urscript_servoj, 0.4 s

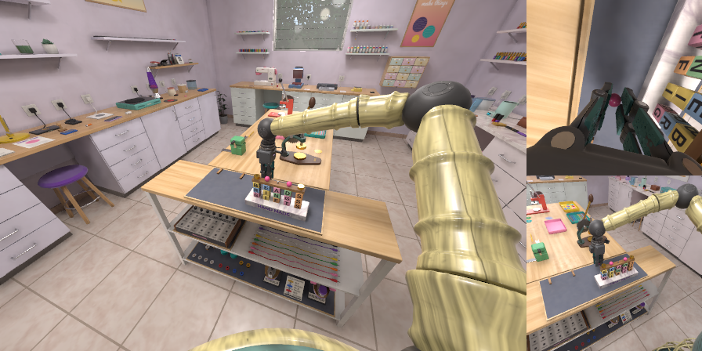R joints 120 35 52 95 -66 -70 -9, 798 -180 84, 0 0 -100, -83 55 0, 18. Torso joints 494. Base. Head -12 36. Camera 136 -19 579, 79 -17 -59, -21 -98 0
servoj([2.0962, 0.6043, 0.9078, 1.6527, -1.1458, -1.2261, -0.1583])
rq_move(214)
set_torso([0.494])
set_base([0.000, 0.000, 0.0000])
set_head([-0.2094, 0.6268])

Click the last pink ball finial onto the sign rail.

servoj([2.2138, 0.6447, 0.9349, 1.7223, -1.0881, -1.3179, -0.1368])
rq_move(255)
